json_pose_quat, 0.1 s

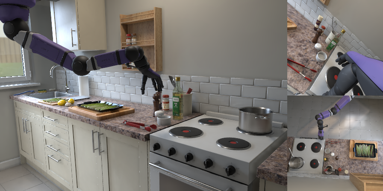R 524 -407 1156, 0 0 -100, 100 0 0, 93, tips 15 -10 122, 21 103 119, 4 105 123, -13 105 120, -28 101 98. Base. Camera -431 -1297 1345, 70 69 -16, 70 -71 -2
{"arm": {"position": [0.524, -0.407, 1.156], "rotation": [0.002, 0.707, 0.707, 0.000], "gripper": 0.093, "thumb": [0.015, -0.010, 0.122], "index": [0.021, 0.103, 0.119], "middle": [0.004, 0.105, 0.123], "ring": [-0.013, 0.105, 0.120], "little": [-0.028, 0.101, 0.098]}, "base": [0.000, 0.000, 0.000]}

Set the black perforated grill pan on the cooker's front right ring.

{"arm": {"position": [0.525, -0.393, 1.154], "rotation": [0.039, 0.705, 0.708, 0.001], "gripper": 0.089, "thumb": [0.015, -0.005, 0.122], "index": [0.021, 0.099, 0.120], "middle": [0.004, 0.100, 0.123], "ring": [-0.013, 0.100, 0.119], "little": [-0.028, 0.098, 0.100]}}
